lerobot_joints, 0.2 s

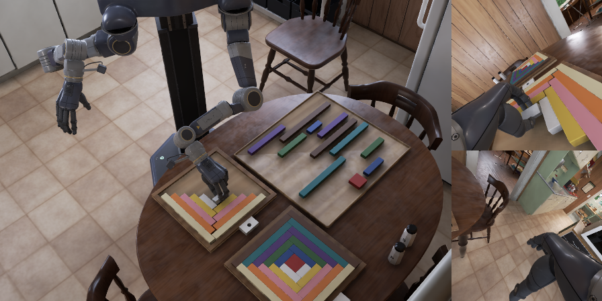R joints 100 75 -55 129 70 -102 43, 332 -401 264, 0 0 -100, 88 -48 0, 96, tips 15 -12 123, 21 106 124, 4 106 125, -13 107 122, -28 104 102. L joints -8 46 -60 63 -19 -90 90, 598 17 34, 30 18 -94, -80 -49 -35, 19, tips 15 -30 124, 24 -64 125, 6 -64 125, -10 -43 56, -22 -42 51. Torso joints 515. Base. Camera 1575 -97 1434, -64 10 -76, 21 98 -5
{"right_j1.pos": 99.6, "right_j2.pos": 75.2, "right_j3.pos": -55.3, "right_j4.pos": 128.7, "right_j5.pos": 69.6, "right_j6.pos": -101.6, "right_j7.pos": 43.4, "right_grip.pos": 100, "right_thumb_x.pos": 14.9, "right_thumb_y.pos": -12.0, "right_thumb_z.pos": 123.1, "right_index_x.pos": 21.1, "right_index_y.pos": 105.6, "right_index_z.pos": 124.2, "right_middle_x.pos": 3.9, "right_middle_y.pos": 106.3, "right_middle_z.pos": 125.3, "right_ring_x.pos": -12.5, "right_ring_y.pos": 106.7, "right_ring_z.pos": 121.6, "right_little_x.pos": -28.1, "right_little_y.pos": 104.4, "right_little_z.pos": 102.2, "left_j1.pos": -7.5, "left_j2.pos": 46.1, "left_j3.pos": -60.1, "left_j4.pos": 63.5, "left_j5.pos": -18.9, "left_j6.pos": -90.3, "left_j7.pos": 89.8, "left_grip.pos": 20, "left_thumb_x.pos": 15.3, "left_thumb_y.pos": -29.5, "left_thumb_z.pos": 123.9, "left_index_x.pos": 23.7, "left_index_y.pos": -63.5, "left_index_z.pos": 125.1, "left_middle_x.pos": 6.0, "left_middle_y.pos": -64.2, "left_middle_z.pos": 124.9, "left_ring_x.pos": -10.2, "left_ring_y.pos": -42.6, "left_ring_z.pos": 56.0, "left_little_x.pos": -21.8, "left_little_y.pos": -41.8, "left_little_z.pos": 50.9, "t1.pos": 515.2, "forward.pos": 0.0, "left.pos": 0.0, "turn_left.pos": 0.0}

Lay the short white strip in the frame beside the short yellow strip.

{"right_j1.pos": 99.6, "right_j2.pos": 75.2, "right_j3.pos": -55.3, "right_j4.pos": 128.8, "right_j5.pos": 69.6, "right_j6.pos": -101.6, "right_j7.pos": 43.4, "right_grip.pos": 100, "right_thumb_x.pos": 14.9, "right_thumb_y.pos": -12.0, "right_thumb_z.pos": 123.1, "right_index_x.pos": 21.1, "right_index_y.pos": 105.6, "right_index_z.pos": 124.3, "right_middle_x.pos": 3.9, "right_middle_y.pos": 106.3, "right_middle_z.pos": 125.3, "right_ring_x.pos": -12.6, "right_ring_y.pos": 106.7, "right_ring_z.pos": 121.6, "right_little_x.pos": -28.1, "right_little_y.pos": 104.3, "right_little_z.pos": 102.2, "left_j1.pos": -7.6, "left_j2.pos": 46.0, "left_j3.pos": -60.1, "left_j4.pos": 63.2, "left_j5.pos": -18.9, "left_j6.pos": -89.9, "left_j7.pos": 90.1, "left_grip.pos": 23, "left_thumb_x.pos": 15.3, "left_thumb_y.pos": -27.5, "left_thumb_z.pos": 123.9, "left_index_x.pos": 22.7, "left_index_y.pos": -65.5, "left_index_z.pos": 125.1, "left_middle_x.pos": 6.0, "left_middle_y.pos": -66.2, "left_middle_z.pos": 124.9, "left_ring_x.pos": -10.3, "left_ring_y.pos": -41.2, "left_ring_z.pos": 56.0, "left_little_x.pos": -21.3, "left_little_y.pos": -41.8, "left_little_z.pos": 50.7, "t1.pos": 515.2, "forward.pos": 0.0, "left.pos": -0.1, "turn_left.pos": 0.0}
